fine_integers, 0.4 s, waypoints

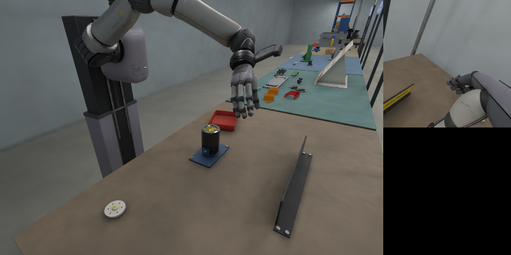R 642 -189 211, 37 -16 -92, 0 -98 18, 81, tips 13 -10 103, 18 89 104, 3 90 105, -11 90 102. Base. Camera 734 -656 396, -44 77 -46, 88 48 -2
64233,-18933,21137,29157,474,5548,8060,1253,-1037,10328,1774,8902,10426,331,8964,10527,-1054,8993,10217,0,0,0

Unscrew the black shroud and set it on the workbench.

58784,-16158,18516,29222,-6591,2511,8060,1251,-1033,10330,1776,8897,10428,329,8961,10529,-1056,8988,10219,-14,-8,-1
